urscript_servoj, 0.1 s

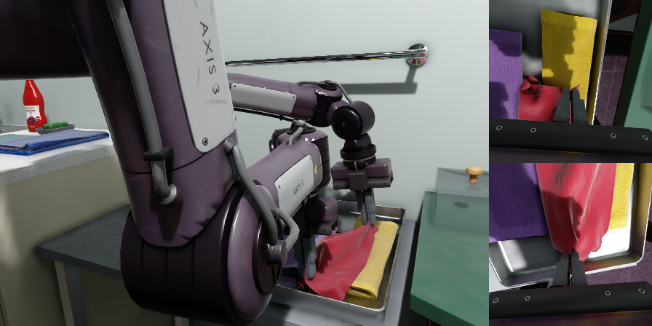R joints 6 1 -34 88 -25 -95 33, 404 -18 774, 4 -11 -99, 44 -89 11, 3. L joints 47 -2 -32 38 -53 -58 -76, 615 22 797, 13 -13 -98, 45 -88 17, 2. Torso joints 785. Base. Camera 21 -429 1104, 53 81 -25, 83 -55 -4
servoj([0.1050, 0.0215, -0.5987, 1.5428, -0.4399, -1.6511, 0.5787]) # right
rq_move(249) # right
servoj([0.8192, -0.0287, -0.5532, 0.6640, -0.9234, -1.0208, -1.3265]) # left
rq_move(250) # left
set_torso([0.785])
set_base([0.000, 0.000, 0.0000])

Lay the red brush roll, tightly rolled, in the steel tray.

servoj([0.1235, 0.0429, -0.6593, 1.5392, -0.4208, -1.6449, 0.6181]) # right
rq_move(255) # right
rq_move(246) # left
set_base([0.000, 0.000, -0.0004])
